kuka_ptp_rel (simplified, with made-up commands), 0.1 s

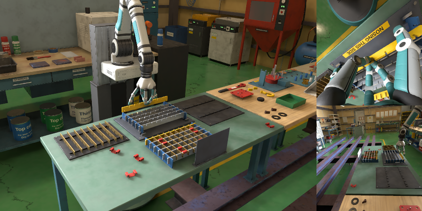R joints 8 11 138 -1 29 -7, 409 -50 79, 2 -1 -100, 100 0 2, 2, tips 0 -8 147, 89 -29 145, 7 7 147, -5 7 148, -89 -29 145. Torso joints 721. Base. Camera 1586 -851 703, -73 55 -41, 59 81 3

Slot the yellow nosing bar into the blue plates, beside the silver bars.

PTP_REL {A1 -0.01, A2 0.25, A3 0.04, A4 -0.01, A5 -0.30, A6 0.03}
GRIP(0.0)
